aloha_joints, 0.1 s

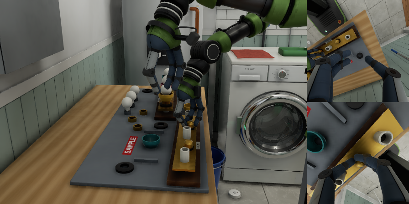R joints -40 -3 74 8 -31 168, 383 39 75, 1 0 -100, -68 -73 0, 10, tips 0 -15 142, 12 0 139, -12 24 147. L joints 1 -10 114 -32 -80 -127, 437 286 271, 0 0 -100, 57 82 0, 33, tips 0 25 145, 12 -25 147, -12 -25 147. Torso joints 840. Base. Camera 373 971 470, 12 -94 -33, -99 -13 -1
[0.023, -0.171, 1.993, -0.556, -1.392, -2.218, 0.26, 0.000, 0.025, 0.145, 0.012, -0.025, 0.147, -0.012, -0.025, 0.147, -0.695, -0.058, 1.297, 0.139, -0.546, 2.924, 0.08, 0.000, -0.015, 0.142, 0.012, 0.000, 0.139, -0.012, 0.024, 0.147, 0.840, 0.000, 0.000, 0.000]

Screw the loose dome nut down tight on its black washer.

[0.024, -0.173, 1.995, -0.556, -1.391, -2.219, 0.26, 0.000, 0.025, 0.146, 0.012, -0.025, 0.147, -0.012, -0.024, 0.147, -0.702, -0.060, 1.295, 0.136, -0.544, 2.935, 0.24, 0.000, -0.024, 0.145, 0.012, 0.023, 0.145, -0.012, 0.028, 0.147, 0.840, 0.000, 0.000, 0.000]
